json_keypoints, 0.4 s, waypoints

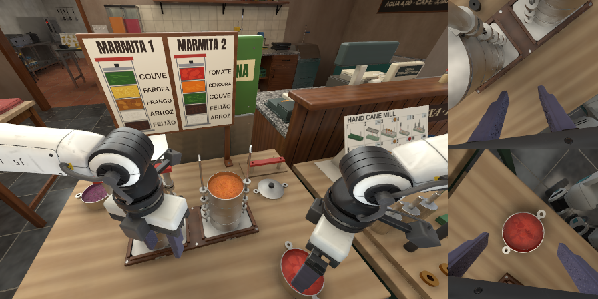R 318 -197 126, 0 0 -100, -73 68 0, 128. L 331 131 147, 0 0 -100, -26 -97 0, 55. Base. Head 0 37. Camera 157 0 550, 80 0 -61, 0 -100 0
{"right": {"points": [317.5, -196.3, 246.4, 371.7, -247.0, 126.6, 263.4, -146.4, 126.2]}, "left": {"points": [331.2, 131.0, 266.9, 321.0, 94.8, 147.0, 340.6, 166.9, 146.9]}, "base": [0.0, 0.0, 0.000], "head": [-0.002, 0.651]}

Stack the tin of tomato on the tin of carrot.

{"right": {"points": [316.6, -196.6, 166.2, 371.4, -246.7, 46.4, 262.4, -146.9, 46.0]}}
